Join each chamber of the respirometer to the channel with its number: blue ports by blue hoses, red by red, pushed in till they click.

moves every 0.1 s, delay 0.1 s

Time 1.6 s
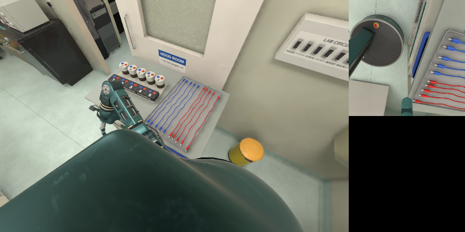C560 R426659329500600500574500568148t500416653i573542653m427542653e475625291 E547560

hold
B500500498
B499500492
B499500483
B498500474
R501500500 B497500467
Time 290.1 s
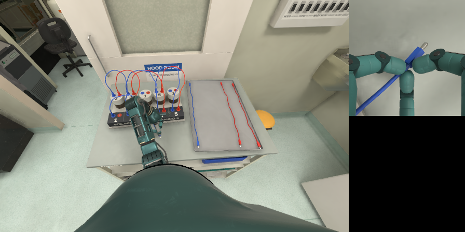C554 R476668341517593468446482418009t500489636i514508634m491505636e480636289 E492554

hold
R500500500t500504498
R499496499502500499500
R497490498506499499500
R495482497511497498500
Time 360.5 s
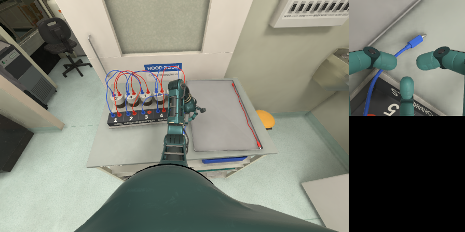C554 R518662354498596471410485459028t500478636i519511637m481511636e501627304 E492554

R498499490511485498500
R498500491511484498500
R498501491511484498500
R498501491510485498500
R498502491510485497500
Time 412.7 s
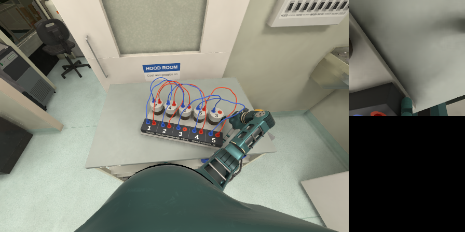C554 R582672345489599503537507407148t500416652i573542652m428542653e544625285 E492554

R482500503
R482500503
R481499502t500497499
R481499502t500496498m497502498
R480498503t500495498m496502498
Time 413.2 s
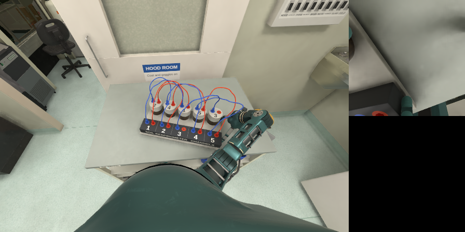C554 R580672345490600503537506407148t500419654i573542652m430541654e542626285 E492554

R480498503t500494498m495503498
R479497503t500492497m493504497
R479496503t500491497
Rt500489496m491505496
Rt500488496m490506496
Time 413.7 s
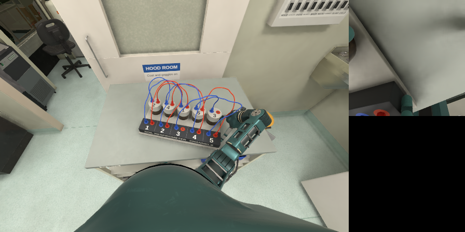C554 R578671345491600502537505407145t500422654i573542652m432539654e540627284 E492554

Rt500486495m489506495
Rm488507495
R484498503m487507494
Rt500485495m486508494
Rt500485494m485508493
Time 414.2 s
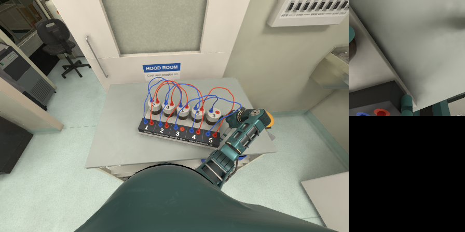C554 R578671345491600502536505407145t500422654i573542652m432539654e540627284 E492554

Rm485509492
Rm485509492
Rt500484494m484509492
Rm485509492
R486498503t500485494
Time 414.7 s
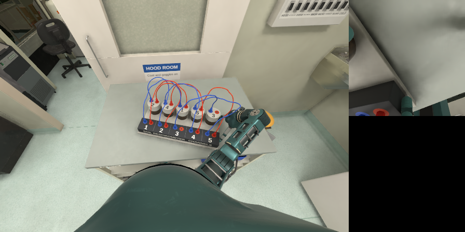C554 R577671345490600502537505407148t500421654i573542652m429541653e540627284 E492554

R483498504m486508492
R480498504
R478497505
R476497505t500486494m487507493
R474497505
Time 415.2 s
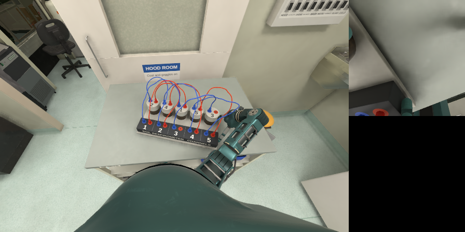C554 R575671346491600502537505407148t500419653i573542652m427542652e538629284 E492554

R471497506
R470497506
R468496506
R466496506
R464496507t500485494m488507494
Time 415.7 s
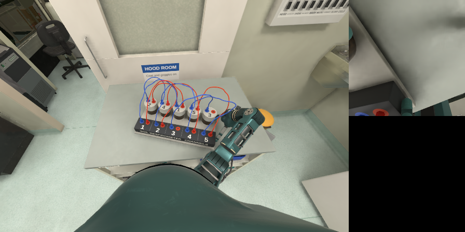C554 R570671346492600502537505407148t500420653i573542652m426542652e532631284 E492554

R463496507
R461496507m489507494
R459495506
R486497499500500498500t500485494i499499500m490506493 B500500500
Rm490506493
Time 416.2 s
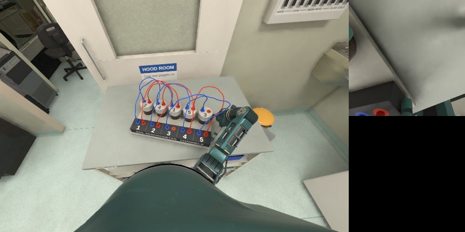C555 R559671346492600501538505408148t500420653i573542652m426542653e519634282 E492554

Rt500488495m495503496
Rt500493497m503498502
Rm503498502
Rt500495498m503498502
R495503504t500495498m502499501
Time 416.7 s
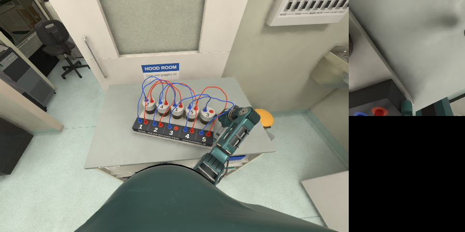C554 R570669346497600502536503407148t500413651i572542652m425543651e533632284 E492554

Rt500495498m501499501
Rt500495498
hold
R496500500t500496499
R497500500t500496499
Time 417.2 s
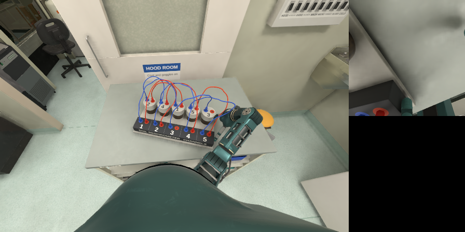C554 R571670346494600502536504407148t500414651i572542652m427542652e537631284 E492554

R497501499500498501500t500497499
R497505497500498502500t500498499
R497508496499498502500t500499500
R496510498t500501500
R494508500499498501500t500502501
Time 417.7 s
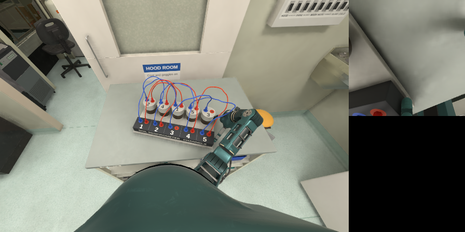C554 R571672345491600502536505407148t500412651i572542652m427542652e537631283 E492554

R492505501
R490502501500498501500t500501500
R488500501
R487500501499498502500
R486499502t500499500
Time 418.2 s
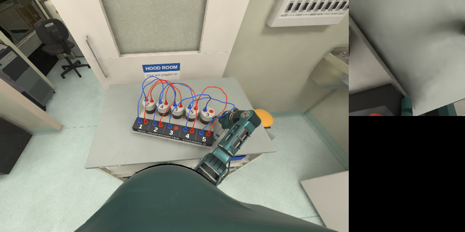C554 R569673346491600502536505407148t500417653i572542652m428541653e535632283 E492554

R484499502
R483498502500498502500t500497499
R482498502
R482498502m497502498
R481497503500498503500t500494498m496502498
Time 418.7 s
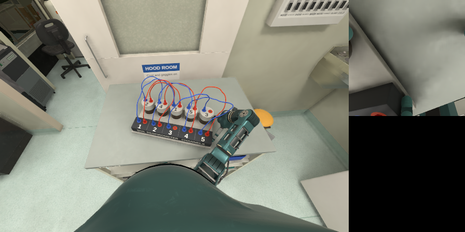C554 R567673346491600502536505407146t500420654i572542652m430540654e533633283 E492554

R482497504t500491497m494503497
R482497505t500489497m492505497
R481497505t500488496m490506496
R480496504500498503500t500486495m489506496
R480496504t500484494m488507495
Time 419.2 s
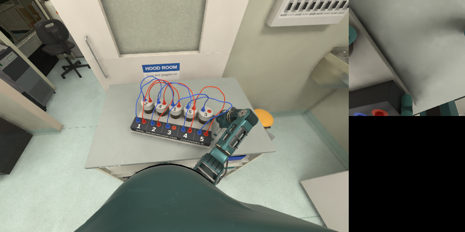C554 R565672346490599502537505407141t500424655i572542652m433538654e532633283 E492554

R479496505t500483494m487507495
R478496505501499503500t500481493m486508494
R477496505t500481492m485509493
R475495506t500480492m484509493
R474495506m482510492
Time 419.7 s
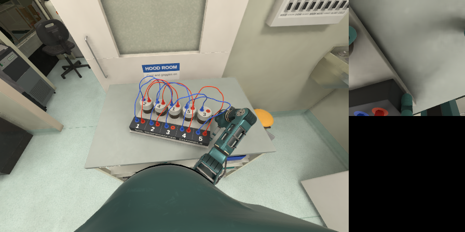C554 R563672346490599501536505407141t500424654i572542652m434538655e530634283 E492554

R472495506t500480492m481511491
R471495506t500479491m480512490
R470494507m479512489
R468494507m478513489
R467494507501499504500m477513488
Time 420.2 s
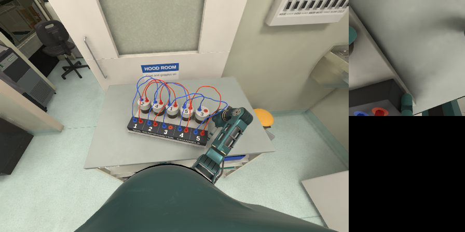C554 R557672347490600501537505407140t500424654i572542652m434538655e524635282 E492554

R466493507501499505500m476514487
R465493506m475514486
R463493507m474515486
R488498499500500498500t500480492i498499500m476514486 B500500500
Rm475514486
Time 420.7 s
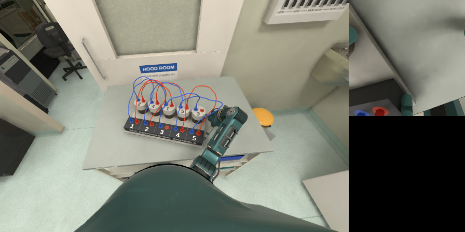C555 R550672347490599501537505407140t500425654i572542652m433539654e516637281 E492554

Rt500483493
Rt500489495m490506493
Rt500490496m491505494
R491500503t500491496m493504495
R494500503t500493497m494504496
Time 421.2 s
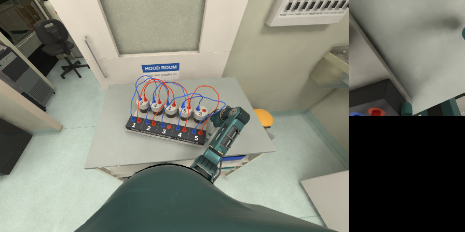C554 R560671346495600500536502407148t500415650i570540652m421545648e528636282 E492554

R495500503t500493498m496502497
R496500502t500494499m498501499
Rt500496499m501499501
R496499501t500497499m503498502
Rt500498500m505497503
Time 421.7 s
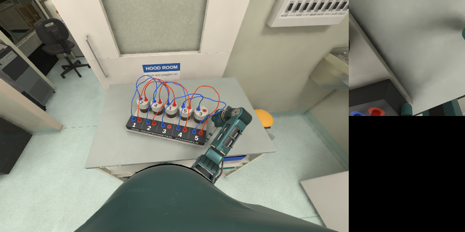C554 R560671347492600501536504407148t500414651i570540652m420546647e530635282 E492554

R497501501t500503502i496498501m510494505
R497504499500500500500t500511504i489494503m517490507
R496507498500501499500t500516505i482490505m523487507
R494505500500501500500t500516504i482490504m521488505
R494501501t500496498i509505498m494504498
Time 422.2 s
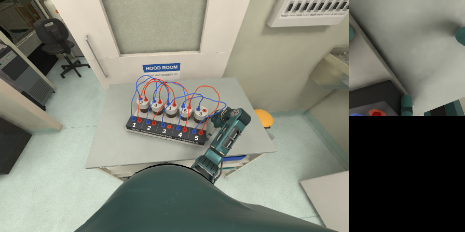C554 R559673346492600501535504407130t500424654i561535655m436537655e530636281 E492554

R494501501t500490496m487508496
R494500502m482510495
R491499502501500501500t500492498m484509494
R489497502m484509494
R488497502t500492498m484509493
